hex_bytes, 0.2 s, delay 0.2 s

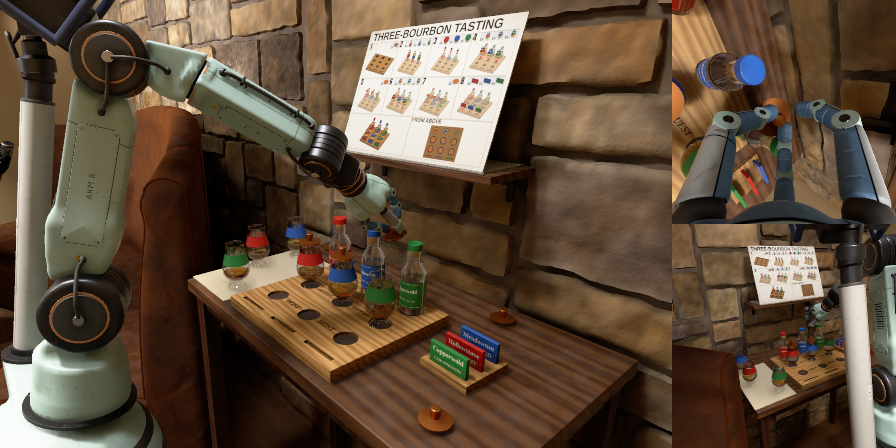R 116 284 931, 55 67 50, 83 -52 -23, 21, tips 0 -16 146, 21 12 147, -12 8 146. Base. Camera 486, 0 29 96, 100 1 0

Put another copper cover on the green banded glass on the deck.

63281E74788A751902F4C800800800800800800800800800800800800
